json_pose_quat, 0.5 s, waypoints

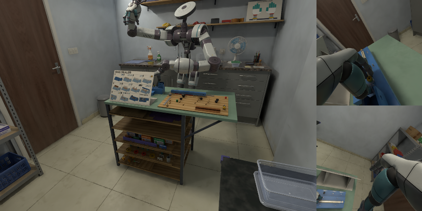R 649 -220 1495, 0 0 -100, 100 0 0, 119, tips 21 -14 152, 30 130 154, 6 130 155. L 611 -10 911, -1 -11 -99, -31 95 -10, 27, tips 22 -33 152, 33 -79 155, 9 -81 156. Base. Camera 1835 1042 1395, -70 -58 -41, -63 78 -4
{"right": {"position": [0.649, -0.220, 1.495], "rotation": [0.000, 0.707, 0.708, 0.001], "gripper": 0.119, "thumb": [0.021, -0.014, 0.152], "index": [0.030, 0.130, 0.154], "middle": [0.006, 0.130, 0.155]}, "left": {"position": [0.611, -0.010, 0.911], "rotation": [0.014, 0.157, -0.986, 0.051], "gripper": 0.027, "thumb": [0.022, -0.033, 0.152], "index": [0.033, -0.079, 0.155], "middle": [0.009, -0.081, 0.156]}, "base": [0.000, 0.000, 0.000]}

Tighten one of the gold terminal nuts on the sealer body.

{"right": {"position": [0.649, -0.221, 1.495]}, "left": {"position": [0.612, -0.011, 0.911], "rotation": [0.015, 0.157, -0.986, 0.051], "gripper": 0.021, "thumb": [0.022, -0.037, 0.152], "index": [0.033, -0.078, 0.155], "middle": [0.008, -0.079, 0.154]}}
